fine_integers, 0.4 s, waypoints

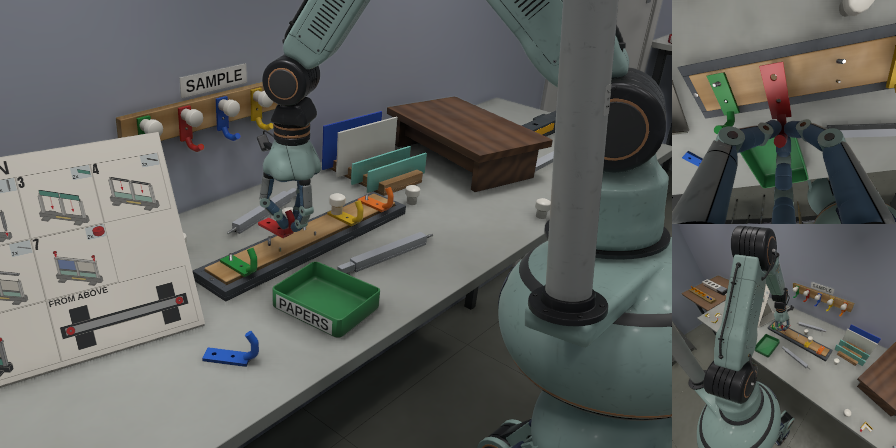R 417 173 100, -1 0 -100, -64 -77 1, 6, tips 0 -12 146, 8 4 146, -10 5 146. Base. Camera -363 905 662, 60 -65 -47, -72 -69 4
41748,17346,10019,29489,-10639,-125,614,0,-1238,14603,787,439,14570,-1047,546,14606,0,0,0

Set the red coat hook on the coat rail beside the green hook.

41666,17267,8689,29486,-10684,-98,0,0,253,13795,-978,-635,13377,767,-628,13405,-68,-6,0
